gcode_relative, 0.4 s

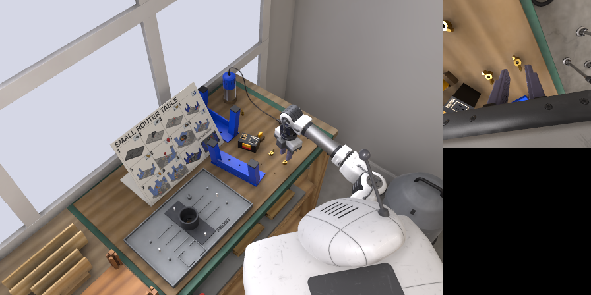R 790 -87 72, -1 1 -100, -92 -40 0, 27. Base. Camera -170 291 1392, 62 -8 -78, -17 -98 -4

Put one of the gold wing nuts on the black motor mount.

G91 G1 X0.0 Y-0.2 Z-4.1 A0.0 B0.0 C0.5 S26.9
